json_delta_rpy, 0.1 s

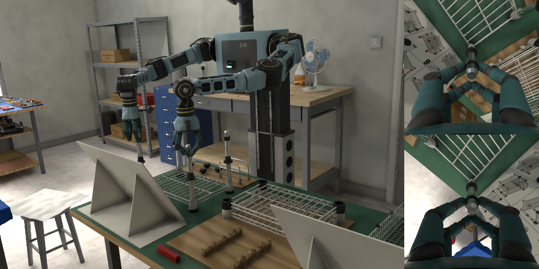R 593 -171 230, 0 0 -100, 73 68 0, 18, tips 18 -17 130, 19 18 131, -19 5 127, -19 -5 127. L 597 157 229, -1 0 -100, -80 60 0, 18, tips 18 17 130, 19 -17 131, -19 -5 126, -19 5 126. Base. Camera 1423 1076 627, -67 -69 -26, -70 71 -7

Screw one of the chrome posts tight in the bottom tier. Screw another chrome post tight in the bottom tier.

{"right": {"position": {"x": -0.9, "y": -1.3, "z": 0.3}, "rotation": {"roll": 0.1, "pitch": -0.1, "yaw": -2.8}, "grip": 0.03}, "left": {"grip": 0.03, "index": {"index_x": 0.0, "index_y": 1.0, "index_z": 0.0}}}
